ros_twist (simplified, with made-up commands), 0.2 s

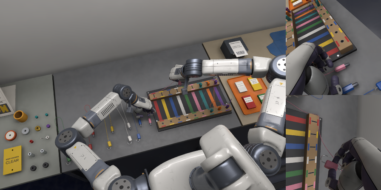R 539 -160 966, 6 -43 -90, 61 73 -31, 4, tips 18 33 106, 19 60 108, 7 45 63, -10 42 56, -22 42 51. L 441 55 847, -31 5 -95, 7 100 4, 10, tips 17 -30 106, 17 -65 108, 6 -44 74, -10 -40 66, -21 -39 60. Base. Camera 36 179 1936, 44 -12 -89, -26 -97 0

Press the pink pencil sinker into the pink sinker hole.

right_twist: {linear: {x: 0.000, y: 0.000, z: 0.000}, angular: {x: 0.00, y: 0.00, z: 0.00}}
right_gripper: {position: 0.000}
right_thumb: {thumb_x: 0.000, thumb_y: 0.000, thumb_z: 0.000}
right_index: {index_x: 0.000, index_y: 0.000, index_z: 0.000}
right_middle: {middle_x: 0.000, middle_y: 0.000, middle_z: 0.000}
right_ring: {ring_x: 0.000, ring_y: 0.000, ring_z: 0.000}
right_little: {little_x: 0.000, little_y: 0.000, little_z: 0.000}
left_twist: {linear: {x: 0.000, y: 0.000, z: 0.000}, angular: {x: 0.00, y: 0.00, z: 0.00}}
left_gripper: {position: 0.010}
left_thumb: {thumb_x: 0.000, thumb_y: 0.000, thumb_z: 0.000}
left_index: {index_x: 0.000, index_y: 0.000, index_z: 0.000}
left_middle: {middle_x: 0.000, middle_y: 0.000, middle_z: 0.000}
left_ring: {ring_x: 0.000, ring_y: 0.000, ring_z: 0.000}
left_little: {little_x: 0.000, little_y: 0.000, little_z: 0.000}
cmd_vel: {linear: {x: 0.000, y: 0.000}, angular: {z: 0.00}}
